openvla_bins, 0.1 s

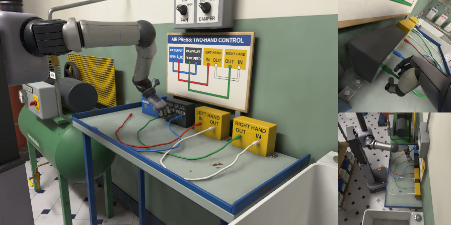R -20 20 1203, 20 82 53, 65 29 -70, 11, tips 14 23 91, 14 56 91, 5 37 62, -8 34 55. Base. Camera 386, 1 -96 -27

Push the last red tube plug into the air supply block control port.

127 122 125 128 128 128 34 128 128 128 128 128 128 128 128 128 128 128 128 128 128 128
